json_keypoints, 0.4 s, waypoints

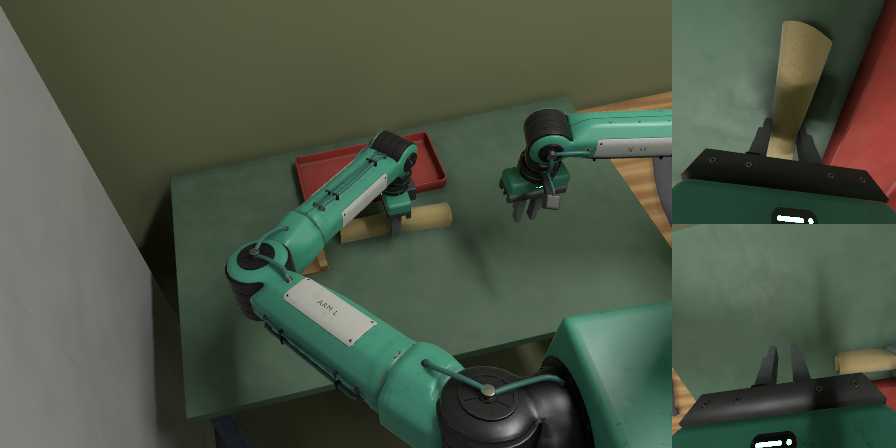R 552 -4 103, -1 1 -100, -5 100 1, 19. L 647 236 17, 0 -1 -100, 100 6 0, 34. Base. Camera -129 402 1050, 61 -3 -79, -14 -99 -7
{"right": {"points": [553.1, -5.0, 222.8, 553.3, -23.4, 102.7, 551.4, 15.2, 103.0]}, "left": {"points": [647.2, 237.2, 137.2, 673.8, 237.3, 17.1, 619.8, 234.3, 17.3]}, "base": [0.0, 0.0, 0.000]}

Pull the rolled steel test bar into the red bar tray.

{"right": {"points": [553.8, -4.8, 222.5, 554.0, -23.2, 102.3, 552.0, 15.4, 102.7]}, "left": {"points": [648.6, 237.3, 164.5, 670.3, 237.0, 44.5, 626.3, 234.6, 44.6]}}
